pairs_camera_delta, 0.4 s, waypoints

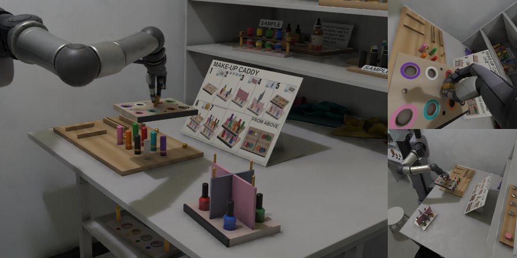R -114 -91 1446, -1 96 28, 12 -27 95, 13, tips 13 27 104, 20 51 105, 5 55 105, -9 36 47. Base. Camera 1327, 2 -96 -30

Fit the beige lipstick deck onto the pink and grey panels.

position x=+68 y=+21 z=-98 rotation rx=-1.1 ry=+27.7 rz=+8.5 grip=-13 thumb thumb_x=+1 thumb_y=+15 thumb_z=-5 index index_x=-1 index_y=-6 index_z=-2 middle middle_x=+0 middle_y=-9 middle_z=-4 ring ring_x=+0 ring_y=+0 ring_z=+0 | base forward=+0 left=+0 turn_left=+0.0
